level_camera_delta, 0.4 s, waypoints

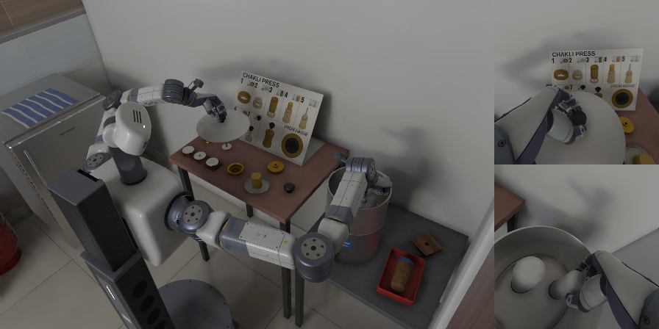R 346 928 882, -1 100 0, 81 1 58, 26, tips 15 18 124, 16 76 125, 7 44 65, -10 40 58, -21 39 53. L -169 778 1215, 51 84 -19, -35 0 -94, 24, tips 15 -26 125, 22 -66 125, 4 -65 126, -12 -58 121, -28 -62 110. Base. Camera 1210, -6 65 76, 100 8 0

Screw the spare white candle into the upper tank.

R500500500499598500485t502516497i502481496m500501497r500500499l500501499 L500499500500500500485t505474492i498517495m501508497r500499500 B500500500
